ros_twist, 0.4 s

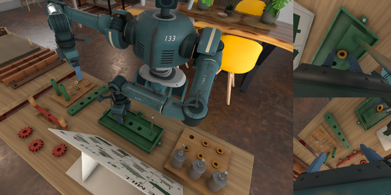R 309 -308 1028, 0 0 -100, 54 84 0, 110. L 341 -64 848, 0 1 -100, -98 -20 0, 41. Base. Camera 740 201 1475, -66 -24 -72, -38 92 5

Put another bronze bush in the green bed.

right_twist: {linear: {x: 0.000, y: 0.000, z: 0.000}, angular: {x: 0.00, y: 0.00, z: 0.00}}
right_gripper: {position: 0.110}
left_twist: {linear: {x: -0.004, y: 0.004, z: 0.057}, angular: {x: 0.00, y: 0.00, z: 0.00}}
left_gripper: {position: 0.041}
cmd_vel: {linear: {x: 0.000, y: 0.000}, angular: {z: 0.000}}
